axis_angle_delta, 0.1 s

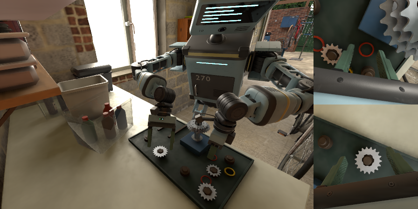R 664 -52 59, 56 19 -81, 33 -94 0, 80. L 579 137 46, 0 -14 -99, -100 5 -1, 47. Base. Camera 1036 187 480, -74 -49 -46, -53 85 -5

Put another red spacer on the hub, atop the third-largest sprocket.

right position: 0.0 0.0 0.0
left position: -0.1 0.0 -0.2; rotation: 0.39 0.01 0.92 0.3
base: 0.0 0.0 0.0
